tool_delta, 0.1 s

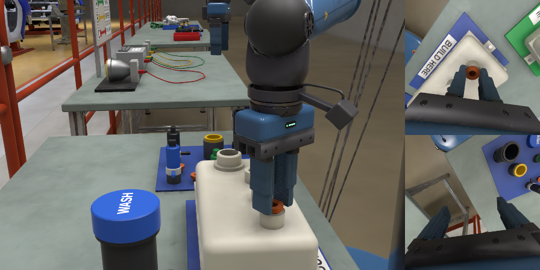R 46 146 1239, 0 100 0, -23 0 -97, 94. L 88 259 522, 0 100 0, -80 0 -60, 28. Base. Camera 400, -1 31 95, 100 2 0

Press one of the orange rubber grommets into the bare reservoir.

R500500500 L500500504500500500473 B500500500
